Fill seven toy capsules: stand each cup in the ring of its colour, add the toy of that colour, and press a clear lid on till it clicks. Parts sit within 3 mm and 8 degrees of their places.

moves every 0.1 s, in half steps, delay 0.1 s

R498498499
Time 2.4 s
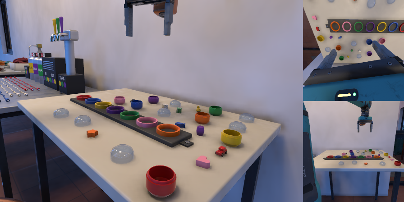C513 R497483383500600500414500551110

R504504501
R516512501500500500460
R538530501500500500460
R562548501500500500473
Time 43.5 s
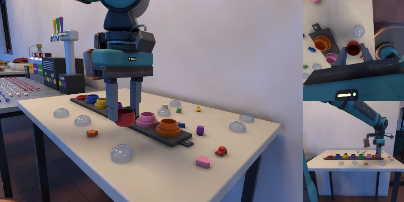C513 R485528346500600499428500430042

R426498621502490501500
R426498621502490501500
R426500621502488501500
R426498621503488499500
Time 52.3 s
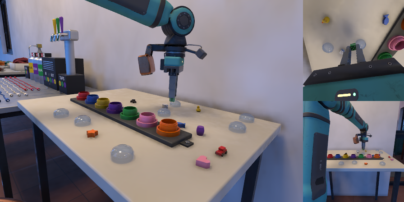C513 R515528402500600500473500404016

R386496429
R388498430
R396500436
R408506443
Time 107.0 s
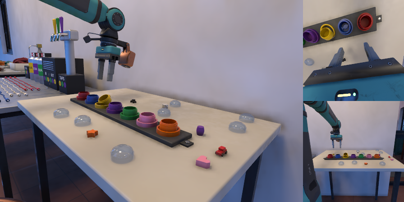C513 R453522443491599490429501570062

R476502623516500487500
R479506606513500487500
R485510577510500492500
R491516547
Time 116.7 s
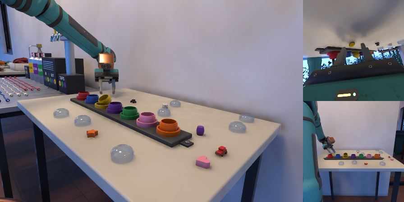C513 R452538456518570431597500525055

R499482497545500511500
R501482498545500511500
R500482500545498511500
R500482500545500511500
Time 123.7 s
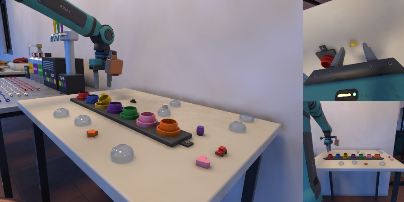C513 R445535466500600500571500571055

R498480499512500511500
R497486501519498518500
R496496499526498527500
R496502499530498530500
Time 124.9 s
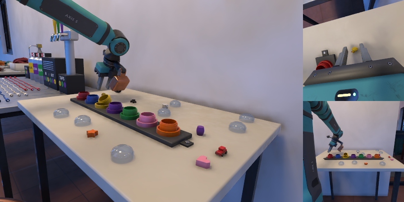C513 R444538466463586536570500572037

R498522499
hold
hold
hold
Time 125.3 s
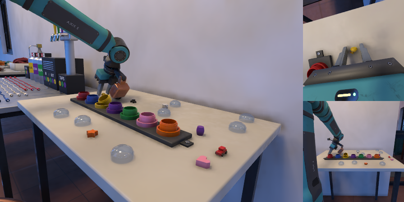C513 R444542466463586536570499572037

R498498499500500500482
hold
hold
R498498499500500500497
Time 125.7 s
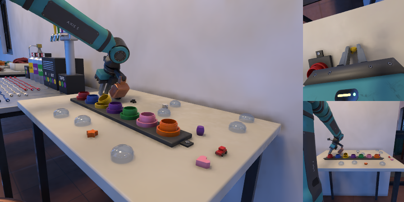C513 R444542466463586536570500572021

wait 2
R498486499498500499500
R498474499496500495500
R498470499487500487500
R498474499478500478500
R498482499471500471500
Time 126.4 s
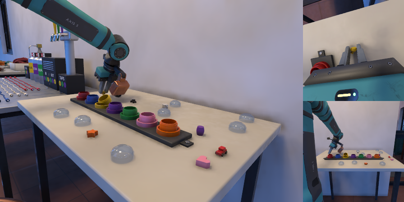C513 R444540466465587534570500572021

R498482499469500467500
R498482499467500466500
R498480499467500466500
R500482500467500466500
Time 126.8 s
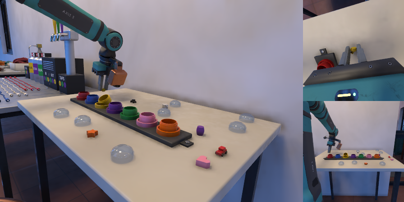C513 R444537466484597516570500572021

R500482500467500466500
R499482497466500465500
R501482496466500465500
R502484494468500464500
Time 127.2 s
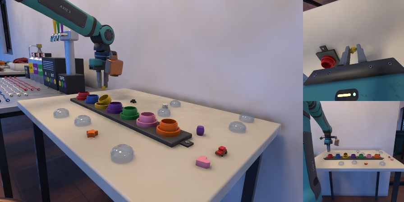C513 R444534466503600496570500572021

R504490493467500466500
R504498493467500466500
R503506495466500465500
R502512494466500465500
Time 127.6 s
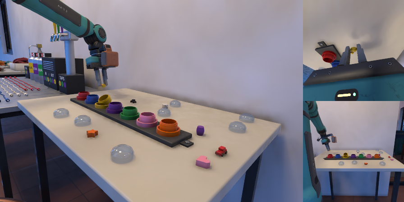C513 R445533465523595478570500572021

R501514496467500466500
R501514496467500466500
R499514497467500466500
R498512499469500467500
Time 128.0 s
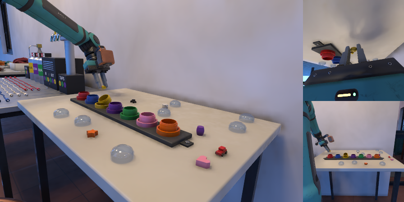C513 R445535465541582460570500572021

R500512500472500469500
R500510500474500473500
R499510497478500478500
R499514497484500484500
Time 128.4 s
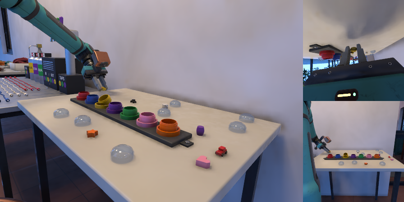C513 R445537465553568449570499572021

R499520497489500491500
R499524497
R499520497
R499510497
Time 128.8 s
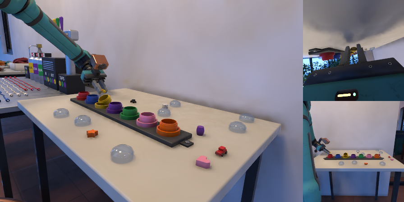C513 R445541465557560444570500572021

R501504498500500500516
hold
hold
hold
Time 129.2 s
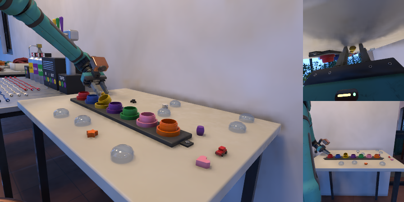C513 R445542465557560444570500572037

R498496499
R498486499502500501500
R498474499505500503500
R499472497512500511500
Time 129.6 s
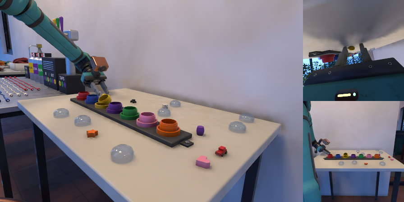C513 R445542465557560444570500572037

R499476497520500521518
R499482497527500528500
R501482498531500533500
R501482498533500534500
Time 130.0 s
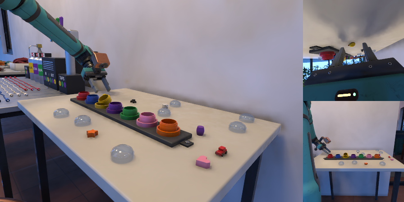C513 R445538465549572452570500572055

R501482498533500534500
R499482497534500532500
R499482497534500532500
R498482499534500532500
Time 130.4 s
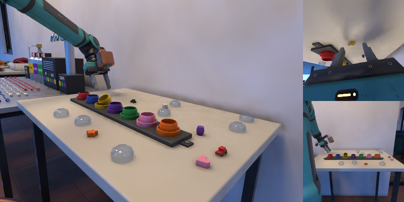C513 R445536465536587465570500572055

R500482500533500534500
R500486500533500534500
R498488499533500534500
R498496499529500529500
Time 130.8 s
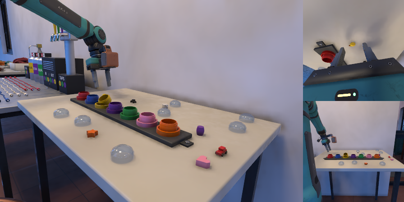C513 R445533465515598485570500572055

R498502499525500524500
R500506500518500517500
R499508497512500511500
R499506497
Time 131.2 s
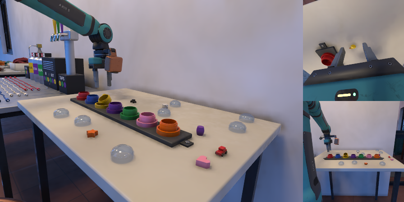C513 R445534465502600498570500572055

R499502497503500502500
hold
R498498499
hold
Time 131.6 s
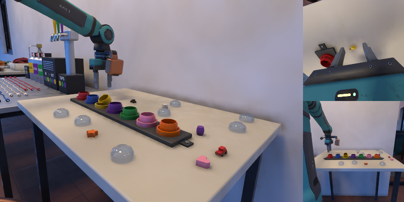C513 R445534465500600500570500572055

hold
R498488499502500501500
R499478497504502505482
R501476496512506511500
R503482492521512519500
R504492491527514525500
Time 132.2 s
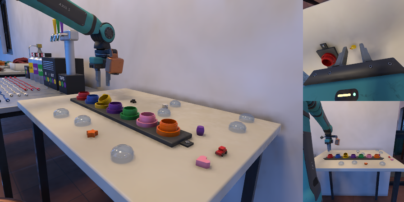C513 R445532465496600504571500570037

R506498487532516528500
R505502489532516528500
R502506489534518528500
R501508491534518528500
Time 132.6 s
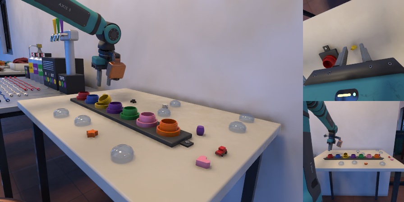C513 R446532463484597520577500564037

R502514494534516525500
R501530496527512518500
R501546498517508511500
R500550500
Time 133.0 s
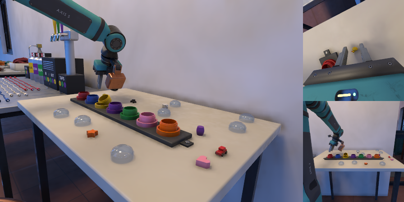C513 R447536462472587541583500556037

R498542499503502502500
R498524499
hold
hold
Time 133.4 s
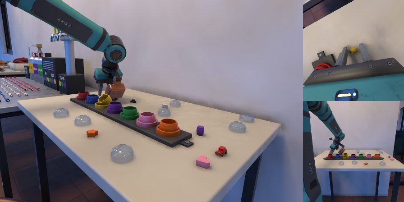C513 R447542462471585543583500555037

hold
R498498499500500500482
hold
hold
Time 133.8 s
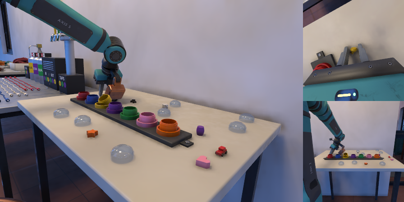C513 R447542462471586543583500555021

R498498499500500500497
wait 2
R498492499
R498486499497500498500
R495484504487498491500
R493486507475496483500
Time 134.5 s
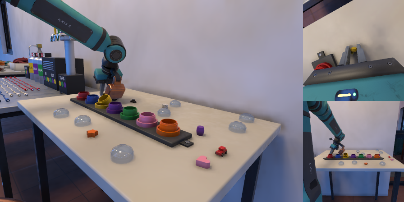C513 R447541462472587541583500555020

R491488511468496476500
R492486512463494473500
R491488511463494473500
R492488512463494473500
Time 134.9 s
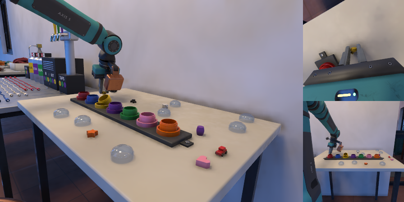C513 R445539464484596522581500558020

R492490512463496473500
R492490512463496473500
R491492511461496472500
R492492512464494471500
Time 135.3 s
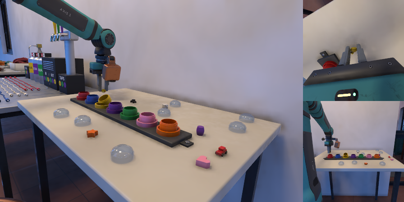C513 R444538466497600503580500560020

R492492512464494471500
R492494512464494471500
R492494512464494471500
R491496511464494471500
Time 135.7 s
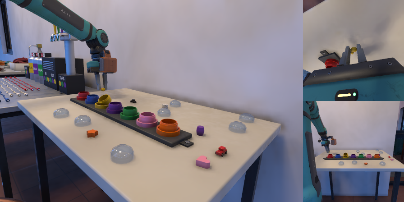C513 R443537468514597482578500562020

R492498509464494471500
R492500509465496469500
R493500510465496469500
R492500512465496469500
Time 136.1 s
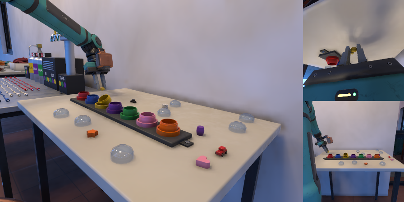C513 R442538470533586461576500565020

R494502508465494469500
R497502505465494469500
R499504502466494468500
R501504498466494468500
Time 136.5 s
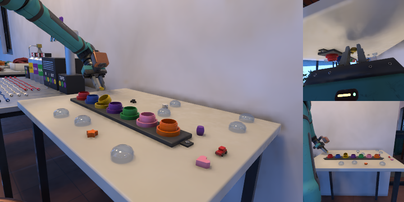C513 R441538471549569447574500568020

R499506497466494468500
R501508496466496468500
R499508497466496468500
R501508498468496469500
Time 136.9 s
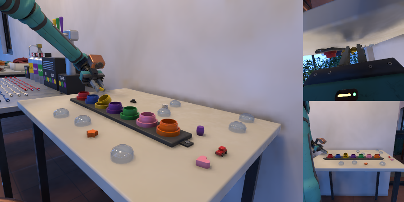C513 R441539471560550438572499570020

R501508498477496477500
R501508496
R501506496
R501504496
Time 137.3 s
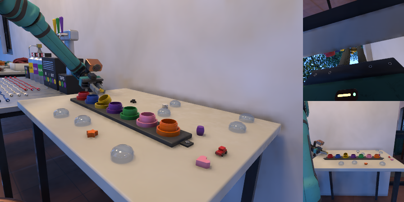C513 R441541471567534434570500571020

R501504498
hold
hold
hold
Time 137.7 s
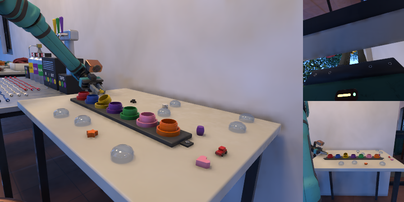C513 R441542471567534434570500571020

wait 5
R501496498500500500526
hold
hold
hold
R499492497
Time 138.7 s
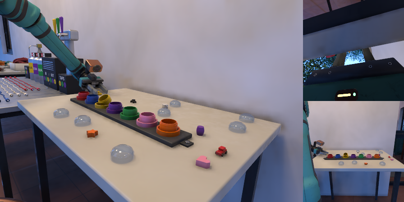C513 R442542471567534434570500571046

R499482497
R499468497506500506500
R501456498516500516500
R501456498522498522509
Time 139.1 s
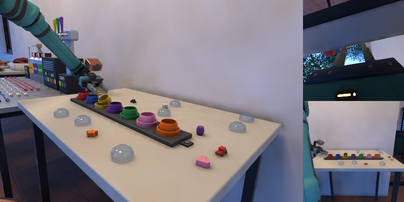C513 R441539471566536434570500571046

R499468497522496522500
R499486497518490519500
R500494500520484521500
R500496500522478524500
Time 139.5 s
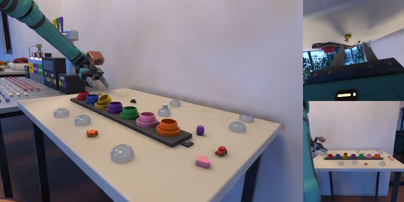C513 R441534471563550440569500572055

R499494497524476528500
R499496497525474531500
R499496497524474533500
R501496498523474534500
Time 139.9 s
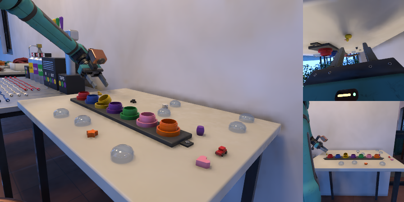C513 R441534471561566456559500581055

R500496500522474536500
R499496497520474535500
R498496499519474537500
R498496499517474536500
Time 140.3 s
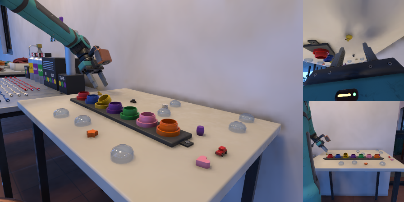C513 R442534471551582473546501589055

R500496500516474537500
R501496498516474537500
R499496497513474538500
R498494499513474538500
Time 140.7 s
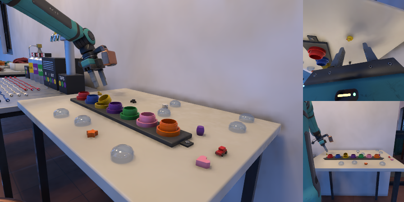C513 R442534471532594489530500595055

R498494499511474538500
R500496500509476537500
R500496500506478535500
R498496499506482528500
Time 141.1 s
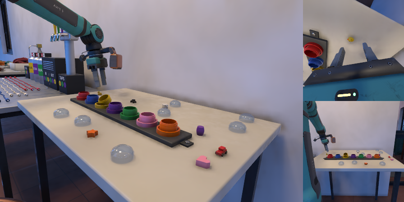C513 R441534471512599498516500599055

R498496499504488519500
R498498496501492513500
hold
hold
